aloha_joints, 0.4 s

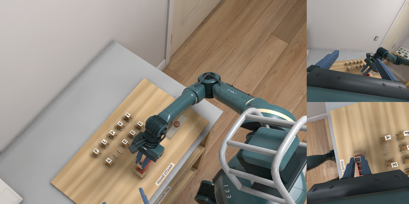R joints 56 32 -63 111 -113 81 -5, 431 -34 98, 13 39 -91, 96 -29 1, 19. L joints 8 24 16 139 -102 67 -13, 412 167 314, 64 -76 -7, -75 -65 10, 110. Torso joints 386. Base. Camera 224 457 1628, 15 -44 -89, -94 -34 1
[0.131, 0.417, 0.276, 2.432, -1.781, 1.173, -0.232, 1.00, 0.977, 0.562, -1.104, 1.930, -1.976, 1.419, -0.080, 0.17, 0.386, 0.000, 0.000, 0.000]

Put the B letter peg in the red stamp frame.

[0.132, 0.417, 0.276, 2.432, -1.782, 1.173, -0.232, 1.00, 0.967, 0.560, -1.111, 1.928, -1.985, 1.410, -0.082, 0.00, 0.386, 0.000, 0.000, 0.000]
